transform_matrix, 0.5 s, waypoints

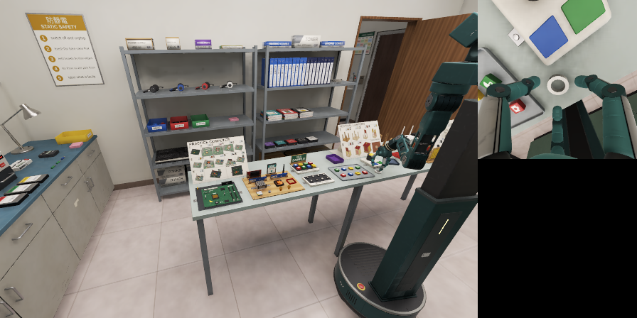R 395 -102 50, 0 0 -100, -84 -54 0, 66, tips 0 -41 153, 36 21 153, -36 21 153. Base. Camera -782 1083 810, 88 -9 -46, -11 -99 -2
matrix: 0.540 -0.841 -0.004 0.395 -0.842 -0.540 0.000 -0.102 -0.002 0.003 -1.000 0.050; gripper: 0.066; thumb: 0.000 -0.041 0.153; index: 0.036 0.021 0.153; middle: -0.036 0.021 0.153
base: 0.000 0.000 0.000

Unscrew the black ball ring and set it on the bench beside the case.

matrix: 0.177 -0.981 -0.079 0.480 -0.984 -0.178 0.010 -0.126 -0.024 0.076 -0.997 0.117; gripper: 0.072; thumb: 0.000 -0.044 0.153; index: 0.038 0.022 0.153; middle: -0.038 0.022 0.153
